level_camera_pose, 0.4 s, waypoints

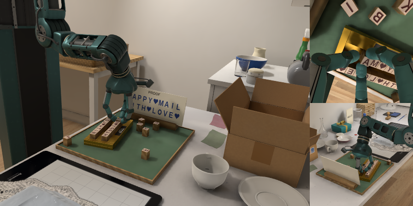R -88 351 788, -1 100 -2, -31 -2 -95, 15, tips 0 -12 150, 15 9 152, -15 9 152. Base. Camera 399, 3 35 94, 100 -8 0
R478588447499600498469498405015t500500500i500500500m500500500 B500500500

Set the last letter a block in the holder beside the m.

R478588447499600498468498405024t500492503i502501500m497502501
